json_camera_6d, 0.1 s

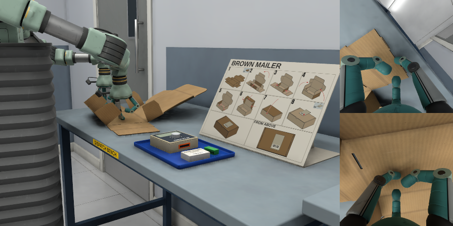R -200 21 1474, 3 96 29, 27 -29 92, 12, tips 0 3 143, 17 10 109, -17 10 108. L -327 -46 1790, 2 99 14, -37 -12 92, 11, tips 0 2 148, 17 -10 108, -16 -10 108. Base. Camera 1125, 0 -98 -20
{"right": {"position": [-0.200, 0.021, 1.474], "rotation": [-0.963, -0.046, 0.266, 0.268, -0.290, 0.919], "gripper": 0.012, "thumb": [0.000, 0.003, 0.143], "index": [0.017, 0.010, 0.109], "middle": [-0.017, 0.010, 0.108]}, "left": {"position": [-0.327, -0.046, 1.790], "rotation": [-0.929, 0.074, -0.363, -0.369, -0.120, 0.921], "gripper": 0.011, "thumb": [0.000, 0.002, 0.148], "index": [0.017, -0.010, 0.108], "middle": [-0.016, -0.010, 0.108]}, "base": [0.000, 0.000, 0.000]}

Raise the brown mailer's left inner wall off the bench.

{"right": {"position": [-0.203, 0.042, 1.474], "rotation": [-0.963, -0.051, 0.265, 0.269, -0.264, 0.926], "gripper": 0.035, "thumb": [0.000, -0.036, 0.157], "index": [0.017, 0.010, 0.109], "middle": [-0.017, 0.009, 0.108]}, "left": {"position": [-0.325, -0.042, 1.786], "rotation": [-0.929, 0.070, -0.363, -0.369, -0.115, 0.922], "gripper": 0.012, "thumb": [0.000, 0.004, 0.149], "index": [0.017, -0.009, 0.108], "middle": [-0.016, -0.010, 0.108]}, "base": [0.000, 0.000, 0.000]}
